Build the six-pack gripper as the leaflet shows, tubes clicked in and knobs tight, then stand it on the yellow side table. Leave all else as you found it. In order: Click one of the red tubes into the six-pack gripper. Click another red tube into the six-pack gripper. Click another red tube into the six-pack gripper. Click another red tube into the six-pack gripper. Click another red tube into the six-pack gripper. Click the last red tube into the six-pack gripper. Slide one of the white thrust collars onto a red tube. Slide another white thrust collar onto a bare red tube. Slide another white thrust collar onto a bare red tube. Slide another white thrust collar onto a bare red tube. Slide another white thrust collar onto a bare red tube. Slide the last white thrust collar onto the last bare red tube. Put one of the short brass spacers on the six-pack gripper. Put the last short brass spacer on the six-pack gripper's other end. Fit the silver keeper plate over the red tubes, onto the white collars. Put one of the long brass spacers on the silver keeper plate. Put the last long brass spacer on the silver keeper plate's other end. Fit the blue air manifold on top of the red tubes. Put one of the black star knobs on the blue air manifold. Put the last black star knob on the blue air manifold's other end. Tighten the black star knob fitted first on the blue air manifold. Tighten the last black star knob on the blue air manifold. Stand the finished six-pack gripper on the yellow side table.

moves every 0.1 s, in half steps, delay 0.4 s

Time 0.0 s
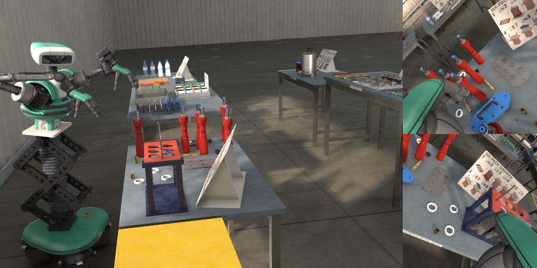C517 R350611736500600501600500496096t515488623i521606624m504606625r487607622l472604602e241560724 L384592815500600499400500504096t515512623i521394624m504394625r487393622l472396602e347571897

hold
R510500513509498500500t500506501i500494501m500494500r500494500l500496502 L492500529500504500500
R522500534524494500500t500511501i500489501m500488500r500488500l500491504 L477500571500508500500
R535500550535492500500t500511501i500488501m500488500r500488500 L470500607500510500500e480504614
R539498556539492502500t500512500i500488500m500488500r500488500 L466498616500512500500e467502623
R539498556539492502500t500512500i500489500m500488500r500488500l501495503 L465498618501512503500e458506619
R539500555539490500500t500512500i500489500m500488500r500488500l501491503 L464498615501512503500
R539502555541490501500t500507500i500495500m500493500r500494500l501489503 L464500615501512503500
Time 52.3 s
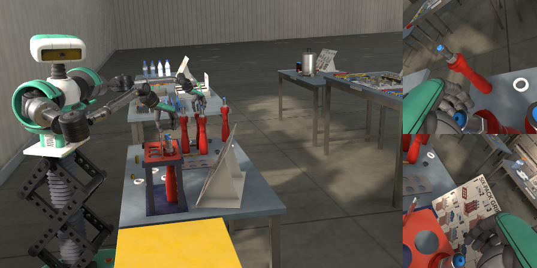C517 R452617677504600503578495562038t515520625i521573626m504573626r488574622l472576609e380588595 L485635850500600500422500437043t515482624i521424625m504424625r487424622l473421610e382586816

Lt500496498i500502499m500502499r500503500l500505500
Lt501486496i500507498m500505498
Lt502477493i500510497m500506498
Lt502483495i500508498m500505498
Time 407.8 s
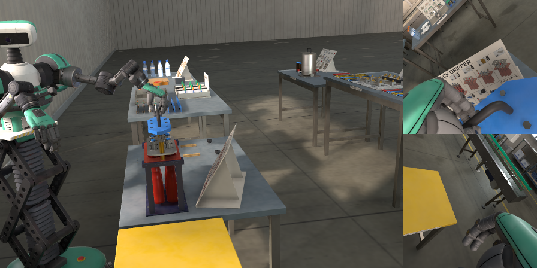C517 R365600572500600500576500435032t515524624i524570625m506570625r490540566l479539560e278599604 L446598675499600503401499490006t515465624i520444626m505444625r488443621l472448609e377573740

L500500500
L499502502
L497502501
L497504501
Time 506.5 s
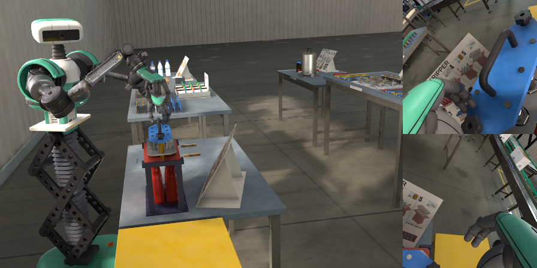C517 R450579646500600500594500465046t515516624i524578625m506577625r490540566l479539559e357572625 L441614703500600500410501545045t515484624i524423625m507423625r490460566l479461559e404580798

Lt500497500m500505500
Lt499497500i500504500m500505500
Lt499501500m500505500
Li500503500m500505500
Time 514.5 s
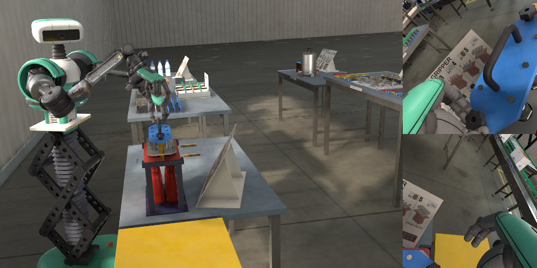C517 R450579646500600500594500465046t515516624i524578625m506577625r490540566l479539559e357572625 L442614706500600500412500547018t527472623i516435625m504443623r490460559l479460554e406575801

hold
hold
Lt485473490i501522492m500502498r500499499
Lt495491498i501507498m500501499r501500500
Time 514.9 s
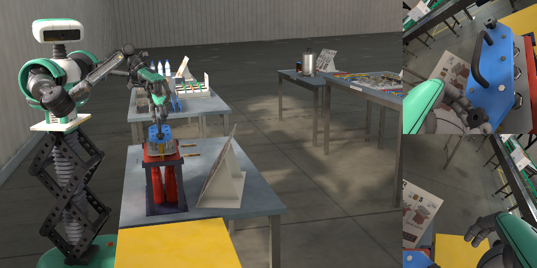C517 R450580646500600500594500465046t515516624i524578625m506577625r490540566l479539559e357572625 L443614706501600500434500575015t533471622i519434626m505447622r490459557l478459552e405575806

Lt500501500i500499500m500499500l500500501
Lt499502500i500499500r500501501
Lt498503500i500498500m500498500
Lt498503500i500498500m500497500
Lt495506501i500495500m501490501r500500501l500501501
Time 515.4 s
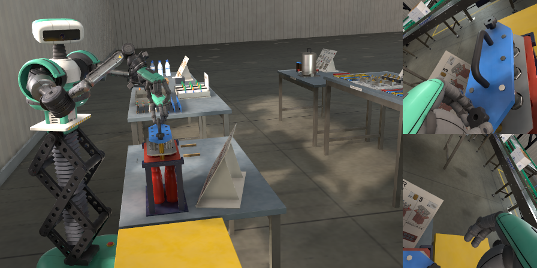C517 R450579646500600500594500465046t515516624i524578625m506577625r490540566l479539559e357572625 L443614706501600500433501575016t535471622i519433626m505446622r490458556l478458551e405575806

Lt489511502i502490499m501479502r500500502
Lt486510502i504488499m502472503r500501506l501502503
Lt488506501i504494499m502471502l501501503
Lt492502501i503500500m501490501r500501503l501501505
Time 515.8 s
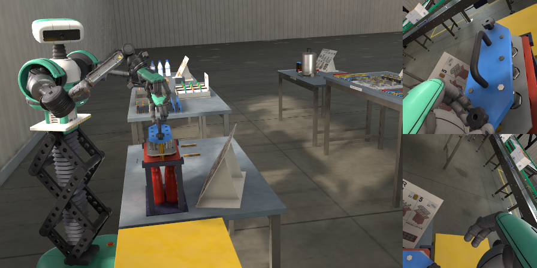C517 R450579646500600500594500465046t515516624i524578625m506577625r490540566l479539559e357572625 L443614706501600500435500576021t534474622i519430626m505446622r490459557l478458552e405575806

Lt495500500i501504500m500502500r500500502
L503496503i501503500m499507501r500500502l500501504
L501470503l500500502
L500444500t499500500r500500502
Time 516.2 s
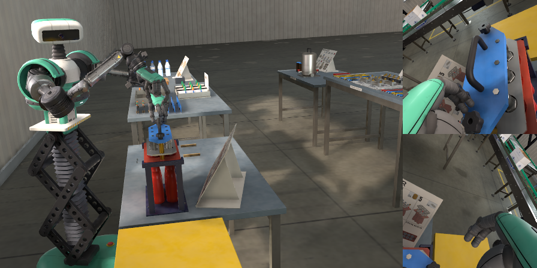C517 R449579645500600500593500464046t515516624i524578625m506577625r490540566l479539559e357572625 L440614704500600500436500577051t519484624i523419625m507416624r490460563l478460555e405575805

L498450499m500501500
hold
hold
hold
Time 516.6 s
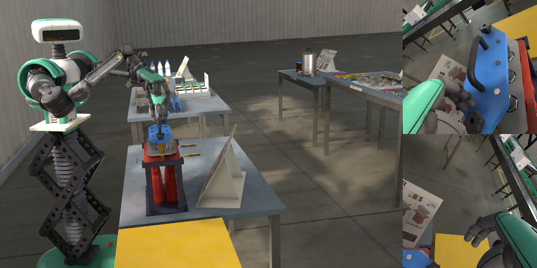C517 R450579646500600500594500465046t515516624i524578625m506577625r490540566l479539559e357572625 L441610705500600500436500576046t516484624i524423625m506422625r490460565l478461559e405573805

hold
Rt516506501i501511500m500505502r500499501
Rt542528493i502530496m500523503r500498515l500499506
Rt553550477i502550485m499545498r497523547l496507529
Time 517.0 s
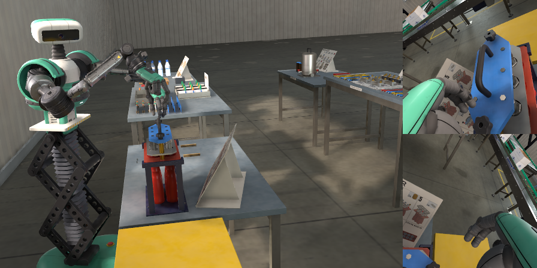C517 R450579646500600500594500465046t515516624i524578625m506577625r490540566l479539559e357572625 L441606705500600500436500576046t515484624i524423625m506422625r490460566l478461559e406572805

Rt538566460i502552475m498559484r493575549l487539544
Rt499566454i501532480m498548480r493605514l479575525
Rt485544468i500514489l483575498
Rt490518486i500505494m499513489r500530486l494539490
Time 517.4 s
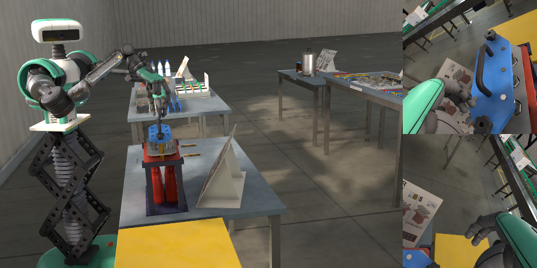C517 R450579646500600500594500465050t543529623i525597624m506591628r490538574l479539563e357572625 L441606705500600500436500576046t515484624i524423625m506422625r490460566l478461559e406572805

Rt498505495i499495503m500503497r500503497l500512492
Rt503498501i498472513m500484509r501490507l501499501
Rt502497503i497451509m500456513r502469510l504486506
Ri498452500m500443505r503451505l507466506
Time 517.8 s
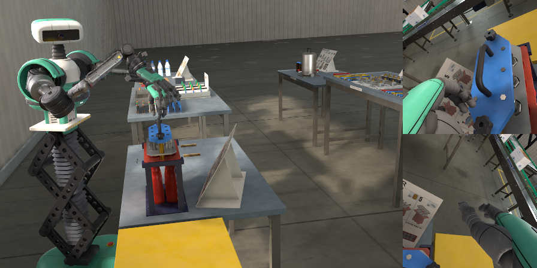C517 R450579646500600500594500465027t559601576i526640601m505647609r483640603l459613594e357572625 L441606705500600500436500576046t515484624i524423625m506422625r490460566l478461559e406572805

Rt504496502i499468492m500455495r503452496l507461500
Rt504497501i500486493r501472493l505470494
Rt503497502m500492496
Rt501498502r500496498
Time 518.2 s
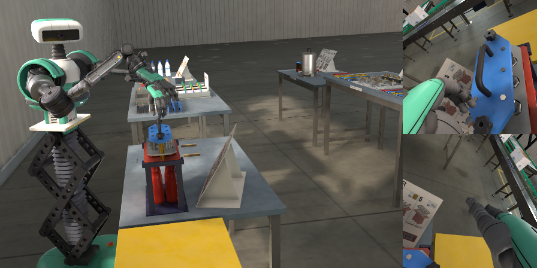C517 R450579646500600500594500465006t561601576i524613613m504630617r484628610l461612594e357572625 L441606705500600500436500576046t515484624i524423625m506422625r490460566l478461559e406572805

R498502505500498500500l500497498 L500492500
R496514529502486501500 L500460500
R493528556504472500500 L500424500e507458494
R491538570506464501500 L500400500
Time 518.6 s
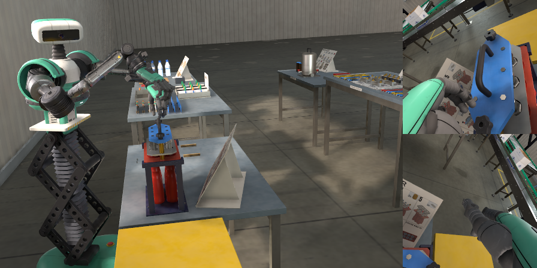C517 R450579646500600500594500465000t565597579i523580605m504585612r486580607l468571593e357572625 L441606705500600500436500576046t515484624i524423625m506422625r490460566l478461559e406572805

R489538574506462501500 L500398500
R491538575506462501500 L501398498
R491538575506462501500 L503400499
R491540575506462501500 L500400500
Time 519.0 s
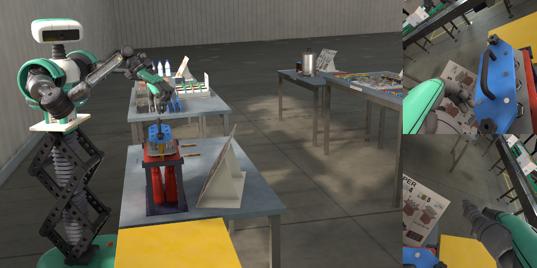C517 R449583653500600502597500476000t565596580i523580605m504585611r487578606l468568591e356575625 L441596705500600500435501576046t515484624i524423625m506422625r490460566l478461559e407566804

R490540572506462501500 L500400500
R489548559504470500500 L500398500
R490552543504478500500 L500406500e493442477
R491538525 L498438499e495460487
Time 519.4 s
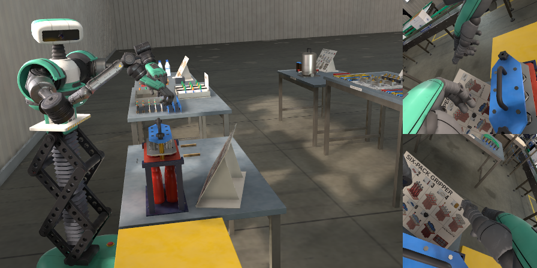C517 R447591668499600506600501502000t565596580i523580605m504585611r487578606l468568591e356579626 L441576705500600500436500577046t515484624i524423625m506422625r490460566l478461559e407557800

R496516509502496501500 L500474500
L500498500
hold
hold
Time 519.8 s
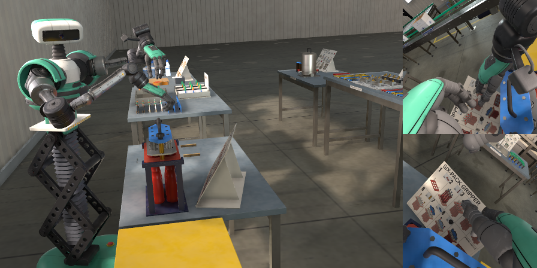C517 R445599678498600508598501520000t565596580i523580605m504585611r487578606l468568591e356583627 L441559705500600500436500577046t515484624i524423625m506422625r490460566l478461559e407549797

hold
R496526500
R493554501
R490570502
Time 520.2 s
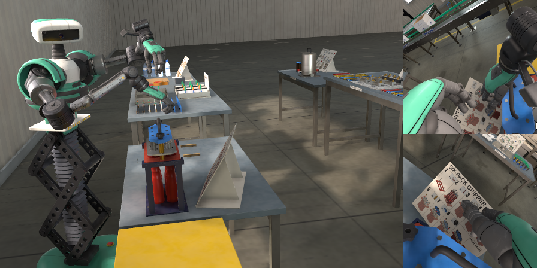C517 R444601680497600509598501522000t565596580i523580605m504585611r487578606l468568591e355584628 L441556705500600500436500577046t515484624i524423625m506422625r490460566l478461559e406547796

R488564501
R484554502
R480542500
R485522500
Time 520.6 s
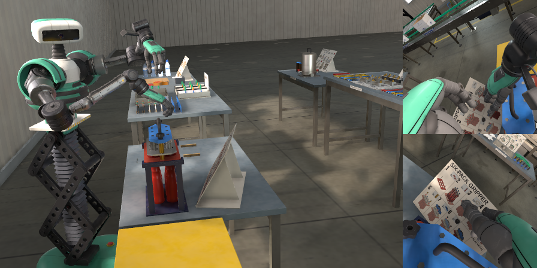C517 R444608680497600509598501522000t565596580i523580605m504585611r487578606l468568591e352587627 L441556705500600500436500577046t515484624i524423625m506422625r490460566l478461559e406547796

hold
hold
hold
hold
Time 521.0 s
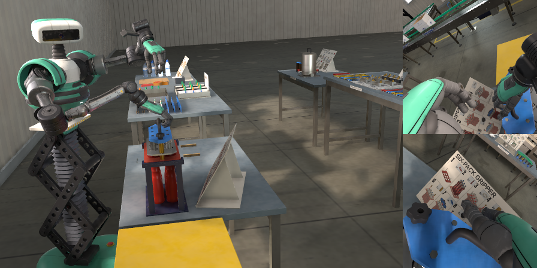C517 R441617680497600509598501522000t565596580i523580605m504585611r487578606l468568591e348589626 L441556705500600500436500577046t515484624i524423625m506422625r490460566l478461559e406547796

R500500500i499492496m500491496r501492496l501494496
R500502500i499487493m501485492r501487492l502490493
Ri499487493m501486492r501487492l502490493
R500504500i500489492m500488491r500488491l501491492
Ri500491491m500489490r500490490l500500501
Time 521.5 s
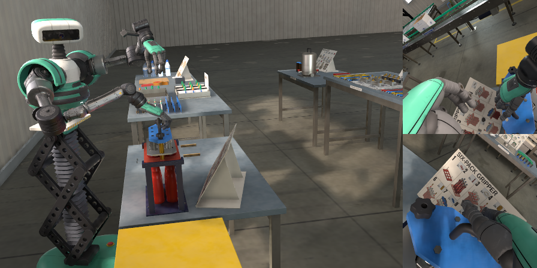C517 R440618680497600509598501522000t565596580i523580605m504584611r487578606l468568591e348589626 L441556705500600500436500577046t515484624i524423625m506422625r490460566l478461559e406547796

R499500502i500492490m500490489r500491490
R499500502i500493490m500492489r500493489
Ri500494490m500494489r500494489
R500504500i500500501m500493488r500494489
